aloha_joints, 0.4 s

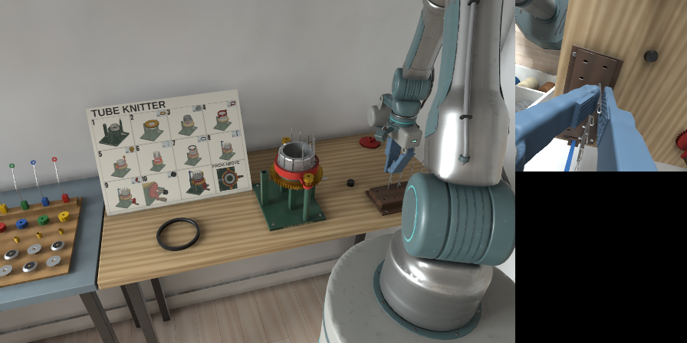R joints 8 32 120 0 28 66, 482 -67 100, -1 0 -100, 96 28 -1, 4. Torso joints 187. Base. Camera -370 258 727, 80 4 -60, 4 -100 -3
[0.146, 0.564, 2.102, -0.004, 0.485, 1.145, 0.04, 0.187, 0.000, 0.000, 0.000]

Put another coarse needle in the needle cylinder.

[0.123, 0.370, 2.067, -0.004, 0.711, 1.059, 0.00, 0.187, 0.000, 0.000, 0.000]
